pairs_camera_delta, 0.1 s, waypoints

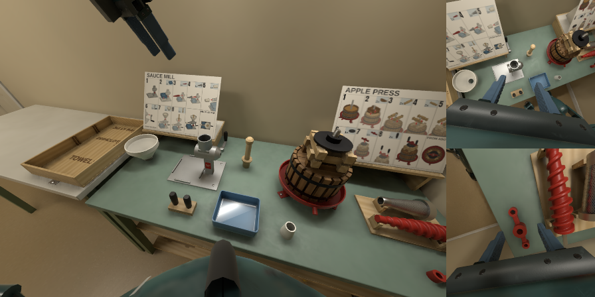R 640 283 366, -4 77 64, 35 -59 73, 68. L -137 -215 325, 35 44 82, 70 46 -55, 60. Base. Head 0 40. Camera 563, 0 -77 -64

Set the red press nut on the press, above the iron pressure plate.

R: position x=+21 y=+37 z=+7 rotation rx=-0.5 ry=-2.9 rz=-4.3 | L: position x=+0 y=+0 z=+0 | base forward=+0 left=+0 turn_left=+0.0 | head pan=-0.2 tilt=+0.0
